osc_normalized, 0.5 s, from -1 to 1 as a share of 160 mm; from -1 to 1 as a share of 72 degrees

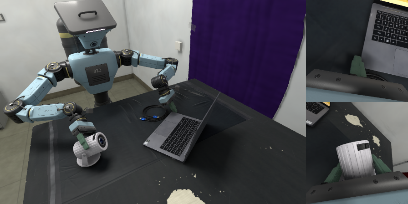R 601 -159 83, 86 18 -48, 49 -56 67, 81. L 489 344 19, 37 29 -88, 52 -85 -6, 0. Camera 1222 -148 634, -77 37 -53, 46 89 -6

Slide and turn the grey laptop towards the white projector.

[0.002, 0.002, -0.020, 0.000, 0.000, 0.000, -0.30, 0.013, -0.113, 0.000, 0.003, 0.002, 0.048, 0.99]
